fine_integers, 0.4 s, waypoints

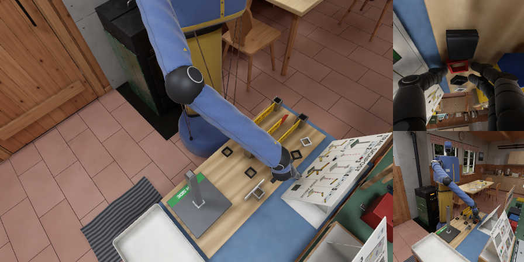R 779 169 794, -32 47 -82, -91 -39 13, 48, tips 0 -35 176, 15 36 178, -15 34 178. Base. Camera 1137 -294 1922, -52 8 -85, 30 95 -10
77897,16894,79430,-23194,15898,8194,4794,0,-3541,17646,1517,3621,17818,-1517,3386,17807,0,0,0

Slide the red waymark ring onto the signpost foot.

77934,16903,79414,-23060,15938,8238,2624,0,-3194,17636,1517,2519,17787,-1517,2298,17763,4,1,8
